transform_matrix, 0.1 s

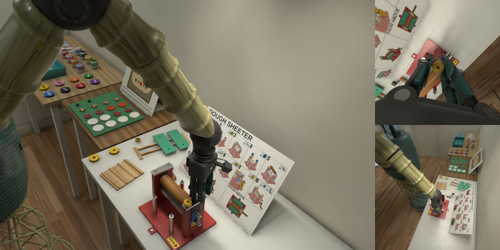R 679 -314 193, 0 0 -100, -84 -54 0, 29. Base. Camera 342 -882 913, 36 73 -58, 91 -42 3
matrix: 0.536 -0.844 -0.001 0.679 -0.844 -0.536 0.001 -0.314 -0.002 0.001 -1.000 0.193; gripper: 0.029
base: 0.000 0.000 0.000

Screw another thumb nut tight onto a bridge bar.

matrix: 0.872 -0.489 -0.006 0.680 -0.489 -0.872 0.002 -0.316 -0.007 0.001 -1.000 0.192; gripper: 0.036
